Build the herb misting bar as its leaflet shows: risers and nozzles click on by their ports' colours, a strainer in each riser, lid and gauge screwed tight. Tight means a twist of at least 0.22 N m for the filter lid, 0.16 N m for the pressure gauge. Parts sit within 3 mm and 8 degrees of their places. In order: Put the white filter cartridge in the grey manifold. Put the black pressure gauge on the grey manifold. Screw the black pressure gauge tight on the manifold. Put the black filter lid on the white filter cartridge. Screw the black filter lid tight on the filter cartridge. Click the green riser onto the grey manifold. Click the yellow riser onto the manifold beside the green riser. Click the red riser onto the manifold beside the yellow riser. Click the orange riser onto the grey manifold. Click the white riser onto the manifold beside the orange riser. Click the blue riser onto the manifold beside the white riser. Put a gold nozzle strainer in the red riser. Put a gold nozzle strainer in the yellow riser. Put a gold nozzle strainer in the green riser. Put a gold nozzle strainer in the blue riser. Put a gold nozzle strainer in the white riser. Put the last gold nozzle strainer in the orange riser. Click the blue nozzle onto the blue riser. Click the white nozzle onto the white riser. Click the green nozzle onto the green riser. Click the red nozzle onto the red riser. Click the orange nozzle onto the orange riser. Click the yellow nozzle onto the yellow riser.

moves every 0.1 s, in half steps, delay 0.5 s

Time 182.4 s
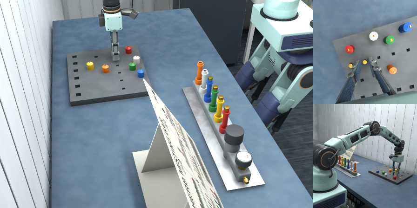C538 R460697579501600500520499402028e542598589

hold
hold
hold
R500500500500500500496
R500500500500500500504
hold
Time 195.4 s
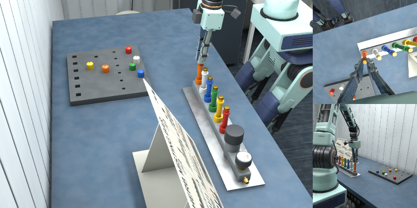C538 R538671530491600499519500402014e600551579

hold
R496480501
R485462505
R452474517500502498500
R422500525501504496516
R406522531501506494500
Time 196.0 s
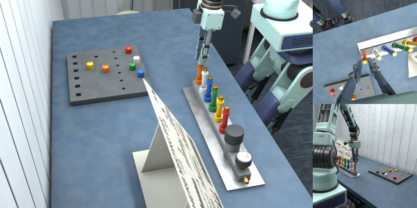C538 R538670531491600499519501402024e600551579

R406530532501506494500
R404534532499508496500
R402538532499508496500
R404538532501506496500
R406536532501506496500
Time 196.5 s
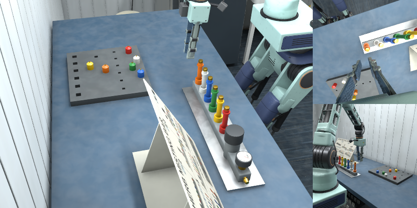C538 R523668535494600499517500401038e592554578

R413536530501506496500
R424538524500504498500
R452538515500502500500
R480532506
R496516501
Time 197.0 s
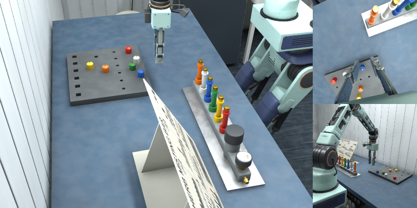C538 R497678544499600500510500400040e571568574

hold
R500500500
hold
R500502500
R500514500
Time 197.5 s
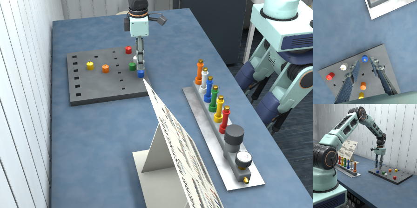C538 R486687548501600500508500400040e560579574

R500528500
R500536500
R500536500
R502532500
R500522500
R500510500
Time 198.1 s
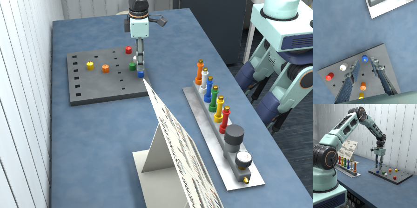C538 R486689548501600500508500400040e560580573

hold
hold
R500500500500500500460
hold
hold
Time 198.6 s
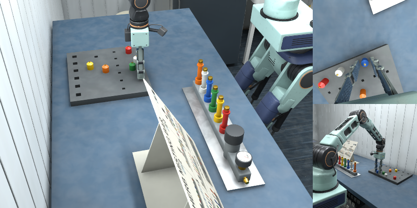C538 R485697548501600500508500400040e558583572

hold
hold
hold
hold
hold
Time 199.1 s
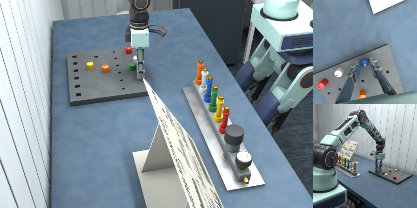C538 R486697548501600500508500400024e558583572

R503480496
R510460492
R533452478
R555456460500498500500
R570458446500496500500
R574462443500494498500
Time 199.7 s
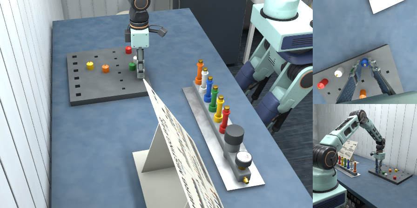C538 R486695548501600500508500400024e558582572

R574464443
R574464443500496498500
R576462444500496500500
R576462444500496500500
R576464444500494498500
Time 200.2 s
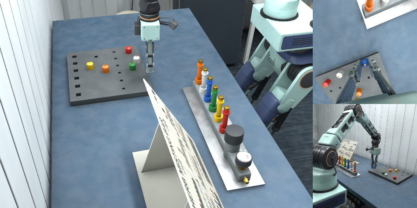C538 R498684538500600499510499400024e571571570

R574464443500494498500e547482487
R576464444500496498500
R574464443500496500500
R569468448500496500500
R562478453500496498500
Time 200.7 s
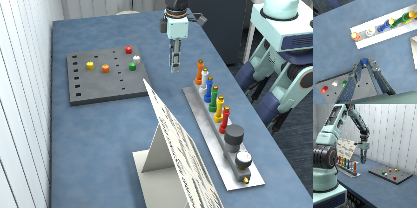C538 R521673521500600500515500401024e584562568

R539500469
R517520487
R505518497
hold
hold
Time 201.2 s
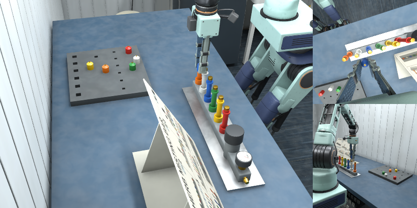C538 R541664507500600501519501402024e596559566

hold
R498508500
R498514500
R500518500
R500520500
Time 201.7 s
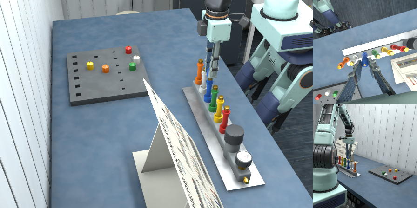C538 R543667505501600501519500402024e596559564

R500522500
R500524500
R500526500
R500532500500500500500
R500528500
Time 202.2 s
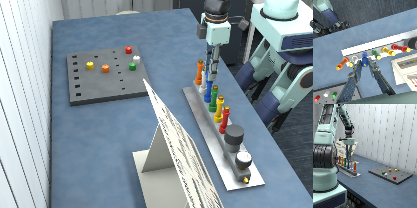C538 R543671505501600501519501402024e595560563

hold
hold
R500512500
R500500500
R500498500
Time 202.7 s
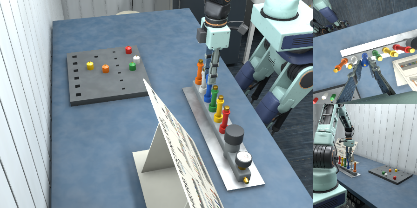C538 R543673505500600500519500402024e594561562

R500498500500500500510
hold
hold
hold
hold
hold
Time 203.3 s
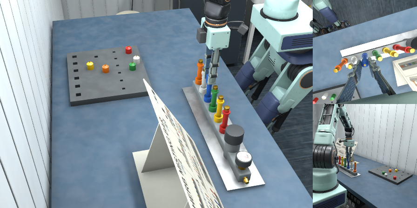C538 R543673505500600500519500402025e595561563

R500480500
R500456502
R489436514
R475432532500498500506
R452462556499492504500
R434500577499486506500
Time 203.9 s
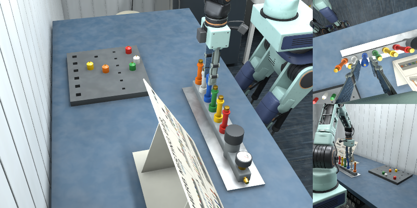C538 R543671505500600500519500402034e595560563

R424526587499484506500
R423532589496484507500
R425534589496486507500
R423534589496486507500
R424534587498484508500
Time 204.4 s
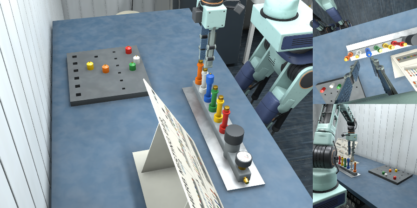C538 R535659514498600499523500403040e595555572

R423534589498484508500
R426534587498484510500
R423534589496486509500
R426534587496486507500
R426532585498484508500
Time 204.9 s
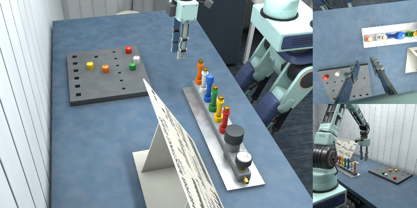C538 R514668538492600495537498407040e586556580

R434532575498486508500
R448532559499490506500
R465532534499494504500
R484530511
R496518501
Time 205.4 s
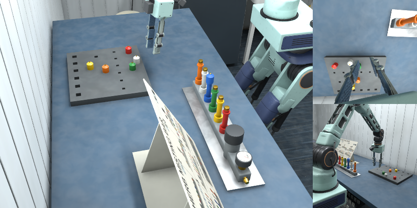C538 R493677562487599490551498414040e573560590

hold
hold
hold
R496514497
R493528495
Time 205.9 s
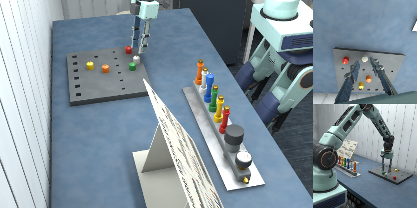C538 R483686573484598488556499417040e565565594

R493538495e482520486
R495536495
R494530497
R496522499
R498512500
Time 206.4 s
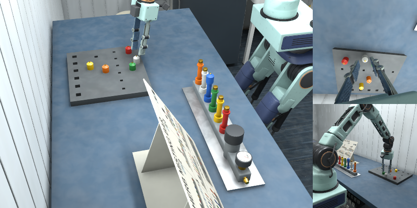C538 R482689572484598488556499417040e563567593

hold
hold
R500498500500500500460
hold
hold
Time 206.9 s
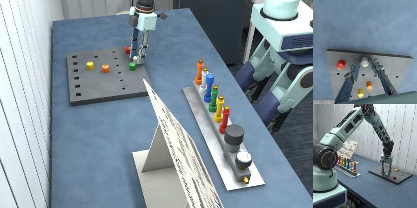C538 R481696572484598488556499417040e560571591

hold
hold
hold
hold
hold
